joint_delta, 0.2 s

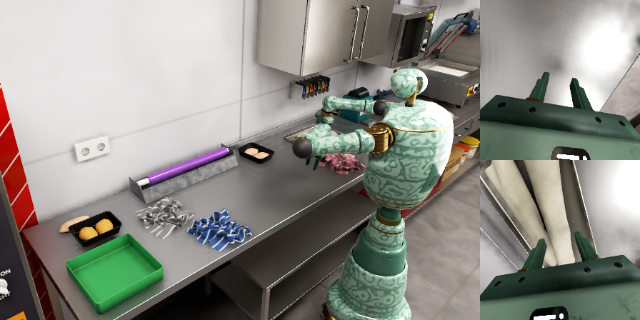R joints 75 21 -72 62 89 -98 -11, 627 -181 85, 26 -4 -97, -95 17 -26, 56. L joints 83 56 -95 130 97 -97 16, 371 215 88, 17 0 -99, -99 -1 -17, 41. Torso joints 439. Base. Camera -708 1726 1105, 64 -60 -48, -67 -74 3

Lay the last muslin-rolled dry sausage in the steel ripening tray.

R499477501448506501481500 B500500500
